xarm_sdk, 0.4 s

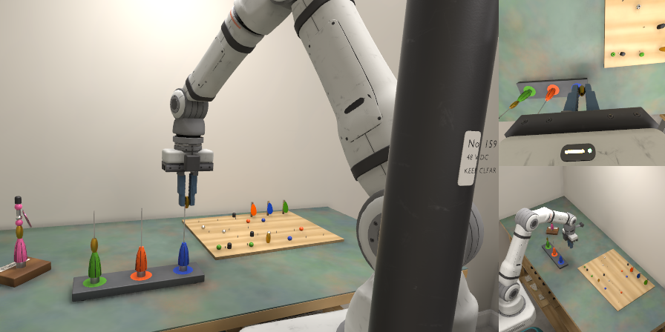R 556 184 162, 0 0 -100, 9 -100 0, 12. Base. Camera -245 342 376, 92 -36 -15, -35 -93 6
arm.set_servo_cartesian([556.5, 184.3, 161.8, 179.8, -0.2, 4.9])
arm.set_gripper_position(96)
base.move(0.0, 0.0, 0.0)

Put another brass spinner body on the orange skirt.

arm.set_servo_cartesian([502.5, 262.1, 199.5, 180.0, 0.0, 4.9])
arm.set_gripper_position(0)
base.move(0.2, 0.0, 0.0)
